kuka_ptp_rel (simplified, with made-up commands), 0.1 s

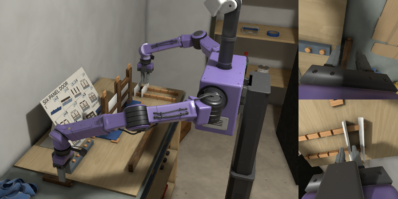R joints 100 61 61 74 -54 -86 -56, 550 -462 952, -2 0 -100, 100 0 -2, 22. L joints 95 37 45 46 -34 -76 21, 623 438 908, 0 1 -100, -1 100 1, 44. Torso joints 831. Base. Camera -21 1411 1924, 24 -84 -49, -96 -29 3

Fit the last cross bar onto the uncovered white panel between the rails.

L: PTP_REL {A1 -1.11, A2 -0.54, A3 0.12, A4 -1.19, A5 0.31, A6 0.43, A7 -0.67}
